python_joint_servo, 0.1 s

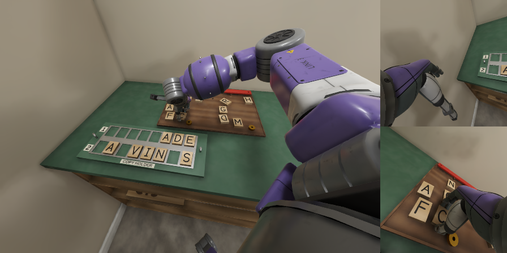R joints 123 54 -118 104 51 -79 114, 540 -322 28, 0 0 -100, 60 -80 0, 49, tips 15 14 125, 23 78 126, 6 78 125, -10 41 58. L joints 83 39 -16 114 47 -115 30, 525 251 247, 0 0 -100, -100 0 0, 96, tips 15 12 123, 21 -106 124, 4 -106 125, -13 -107 122. Torso joints 417. Base. Head -40 47. Camera 152 -51 448, 52 -44 -73, -64 -76 0
right.servo_j([2.148, 0.948, -2.054, 1.821, 0.887, -1.374, 1.990])
right.gripper.move(0.049)
right.move_thumb(0.015, 0.014, 0.125)
right.move_index(0.023, 0.078, 0.126)
right.move_middle(0.006, 0.078, 0.125)
right.move_ring(-0.010, 0.041, 0.058)
left.servo_j([1.446, 0.677, -0.284, 1.982, 0.817, -2.010, 0.521])
left.gripper.move(0.096)
left.move_thumb(0.015, 0.012, 0.123)
left.move_index(0.021, -0.106, 0.124)
left.move_middle(0.004, -0.106, 0.125)
left.move_ring(-0.013, -0.107, 0.122)
torso.move(0.417)
base.move(0.000, 0.000, 0.000)
head.move(-0.701, 0.822)

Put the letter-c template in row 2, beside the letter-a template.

right.servo_j([2.154, 0.948, -2.049, 1.823, 0.894, -1.381, 1.984])
right.gripper.move(0.034)
right.move_thumb(0.016, 0.034, 0.121)
right.move_index(0.022, 0.067, 0.124)
right.move_middle(0.006, 0.068, 0.123)
right.move_ring(-0.010, 0.042, 0.056)
